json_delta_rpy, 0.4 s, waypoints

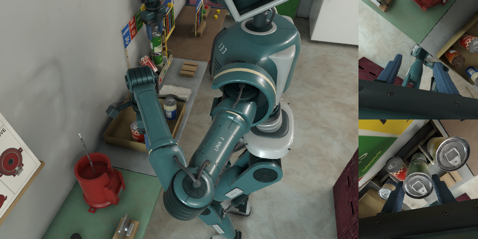R 473 -341 1004, 1 1 -100, -51 -86 -1, 53. L 294 297 1045, 1 0 -100, 40 -92 0, 61. Base. Camera 50 829 1692, 19 -68 -71, -97 -24 -3

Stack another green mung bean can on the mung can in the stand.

{"right": {"position": {"x": 1.3, "y": -2.0, "z": -11.2}, "grip": 0.38}, "left": {"position": {"x": -0.1, "y": 0.1, "z": 0.0}}, "base": {"forward": 0.1, "left": 0.2, "turn_left": 0.0}}
